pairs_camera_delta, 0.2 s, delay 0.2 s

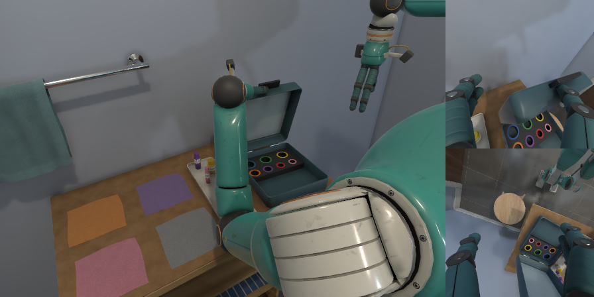R 390 -143 788, 5 85 53, -58 46 -67, 126, tips 0 -75 145, 12 74 146, -12 74 147. L 53 -161 844, 17 -17 97, 98 -11 -19, 125, tips 0 72 145, 12 -70 147, -12 -70 147. Camera 593, -5 -84 -54

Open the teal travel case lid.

R: position x=+0 y=+0 z=+0 thumb thumb_x=+0 thumb_y=+1 thumb_z=+0 index index_x=+0 index_y=+0 index_z=+0 middle middle_x=+0 middle_y=+0 middle_z=+0 | L: position x=-11 y=-16 z=+17 rotation rx=-2.1 ry=-2.5 rz=+0.7 grip=-3 thumb thumb_x=+0 thumb_y=-2 thumb_z=+1 index index_x=+0 index_y=+1 index_z=+0 middle middle_x=+0 middle_y=+0 middle_z=+0
